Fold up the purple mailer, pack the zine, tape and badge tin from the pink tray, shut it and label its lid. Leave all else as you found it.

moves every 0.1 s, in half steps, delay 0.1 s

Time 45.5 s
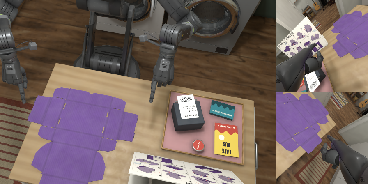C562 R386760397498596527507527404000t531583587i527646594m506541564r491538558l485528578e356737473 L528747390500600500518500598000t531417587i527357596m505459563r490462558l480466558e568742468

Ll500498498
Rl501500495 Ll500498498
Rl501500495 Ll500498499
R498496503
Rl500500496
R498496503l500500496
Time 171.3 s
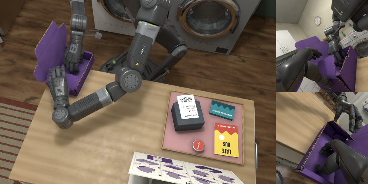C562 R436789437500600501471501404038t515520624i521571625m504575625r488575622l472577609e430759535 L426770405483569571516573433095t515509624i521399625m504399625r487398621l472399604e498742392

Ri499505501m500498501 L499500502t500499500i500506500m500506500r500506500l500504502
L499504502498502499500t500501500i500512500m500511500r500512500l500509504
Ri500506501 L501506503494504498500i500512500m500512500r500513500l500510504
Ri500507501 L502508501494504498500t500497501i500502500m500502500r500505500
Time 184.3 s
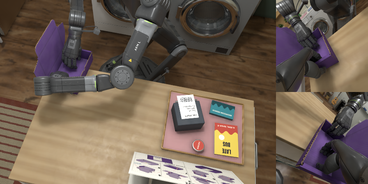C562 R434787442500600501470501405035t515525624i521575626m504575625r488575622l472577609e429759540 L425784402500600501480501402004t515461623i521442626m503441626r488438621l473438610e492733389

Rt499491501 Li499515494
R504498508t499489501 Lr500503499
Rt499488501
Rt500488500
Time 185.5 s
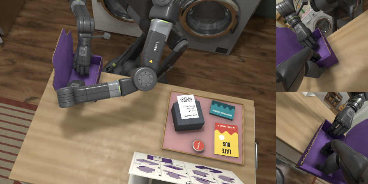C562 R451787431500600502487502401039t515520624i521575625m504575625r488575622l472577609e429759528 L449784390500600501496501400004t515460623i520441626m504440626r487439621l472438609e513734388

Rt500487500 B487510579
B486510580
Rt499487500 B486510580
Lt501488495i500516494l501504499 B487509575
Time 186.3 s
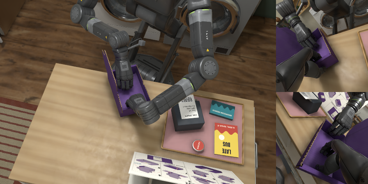C562 R499787415499600502528502404041t515519624i521575625m504575625r488575622l472577609e439759494 L514784378499600501537501407004t516460623i522441626m504440626r487439621l473438609e574734402

B495504528
Rt500488500 B497502515
hold
hold
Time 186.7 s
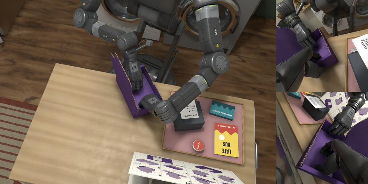C562 R508787415499600502535502406041t515519624i521575625m504575625r488575622l472577609e443759488 L526784378499600501544501410004t516460623i522441626m504440626r487439621l473438609e586734408

hold
hold
hold
R499498502500498500500t500490499 L501496503500498500500
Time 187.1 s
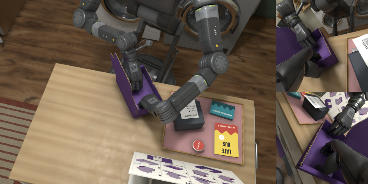C562 R508787415499600502535502406041t515518625i521575625m504575625r488575622l472577609e443759488 L525784378499600501544501410004t516460623i522441626m504440626r487439621l473438609e586734408

R491498496500492500500 L500496500500494500500
R481494489498486499500 L501496496500486500500
R473494486497480498500t500494500 L500496493498478499500t500486494l500501500
R469494481497476498500t500495500 L501496491498474499500
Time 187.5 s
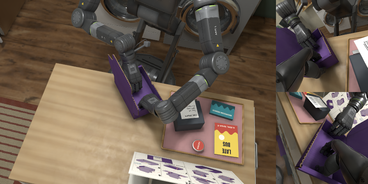C562 R506787413498600503541503409044t515515624i521575625m504575625r488575622l472577609e442758487 L525783378499600501549502413004t515462623i522443626m504442626r487440621l473440609e586734408

R464496478498472499500 L503498492500470500500
R462496474498470499500t499496500 L502498494500468500500
R460498470498470499500t499497501 L500498493500468500500
R460496470498468499500t499498501 L499498494498468499500
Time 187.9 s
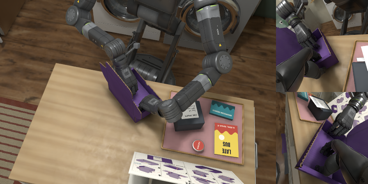C562 R499787407498600502558503419044t515516624i521575625m504575625r488575622l472577609e436753484 L525783377499600501565502424004t515462623i522443625m504442625r487440621l473440609e590735410

R461496468497468501500 L498498496498466499500
R461496468498470499500t500498500 L496498499497468501500
R465496469498472499500t500498500 L496500499499470502500
R467496470498474499500t500498500 L493500500500472500500
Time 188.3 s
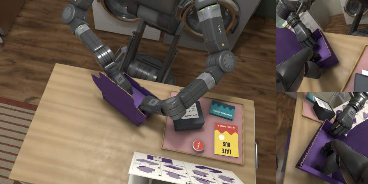C562 R492787400498600502574503433042t515517625i521575625m504575625r488575622l472577609e433747480 L524783376499600500580501440004t515462623i522444625m504442625r487440621l473440609e595736412

R471498475498476499500t500498500 L494502501500476500500
R476500481498480499500t500499499 L494500501500480500500t500485495i498513495m500506497
R483498489
R492498497
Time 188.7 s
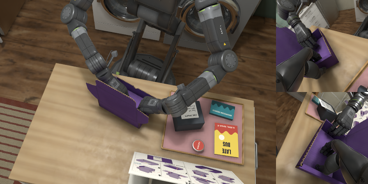C562 R487787395498600501583502445041t515519624i521575625m504575625r488575622l472577609e433743476 L522783376499600501588502453004t515463623i521444625m504442625r487440621l473440609e598737414

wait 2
L499498502
hold
Rt499497501
hold
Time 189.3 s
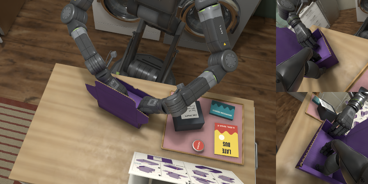C562 R487787395498600501584503445041t515518624i521575625m504575625r488575622l472577609e433743475 L522783376499600501588501453004t515463624i520444625m504442625r487440621l473440609e598738414

L499498502
Rt500499500
hold
Rt500500499
L501496503
R503498499t500505500i500495500m500495500r500495500l500495500 Lt500492498i500507498m500503499l500501500
R513498495 Lt500501500i500501500m500501500r500501500l501500500
R519476494t500504500 Li500499500m500499500r500499500l500499500
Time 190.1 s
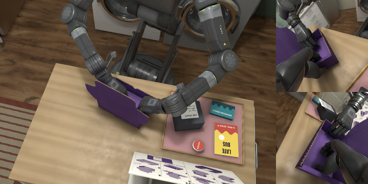C562 R487787395498600501583502445036t515521624i521572625m504572625r488572622l472574609e433743475 L522783376499600500588501453005t515464624i521444626m504442625r487441621l473440609e598738414

R516436501t500504500i500498500 Lt500501500i500498500m500498500r500497500l500498500
R500408514498502499500t501509498i500495499m500497499 L501476503t500501500i500498500m500497500r500496500l500497500
R484404530495508497500t500501500i500499500m500499500 L502436504500498500500t500502500i500497500m500497500r500496500l500496500
R467418545493514493500i500501500 L509408504498490499500t500509500i500490499m500492500r500492500l500492500
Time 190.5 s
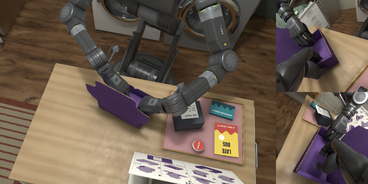C562 R489775395498600500583502444025t515528624i521567625m504568625r488570622l472572609e433740473 L522781376499600501588502453010t514466624i521441626m504440626r487437621l473438609e598737414

R449436560491522489500 L523410509498480499500t500514500i500486499m500488499r500489501l500487500
R436454568489528488500m500501500 L535428509500470500500t501518500i500483500m500486500r500488501l500485500
R433466570489530488500t500499500 L541446511500464500500t501518500i500483500m500485500r500486501l500486500
R430476571489530488500 L543460512501462498500m500488500r500487500
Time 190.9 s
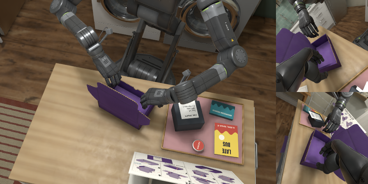C562 R478762407505600492572491432029t515525624i521569625m504569625r488570622l472572609e420741485 L527764377499600500595501468042t515482624i521424625m504426625r487425622l473422610e606731414

R428482570487530487500 L541470514501464498500t500506500r500492500l500495500
R428484570487530487500 L540476513500464500500r500498500l500496500
R428484570486530488500 L541478511500464500500
R444486556490524490500 L541478511500462500500
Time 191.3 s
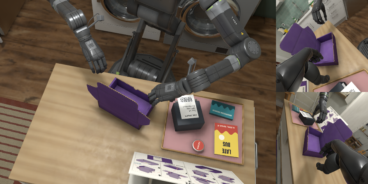C562 R464759420511598481555478419030t515524624i521569625m504569625r488570622l472572609e409743508 L536758379499600499600501493060t515491624i521416625m504416625r487415622l473413610e618726420

R472494530 L540478513501462498500
R494498508 L532484510501472498500
L518492502500486500500
hold
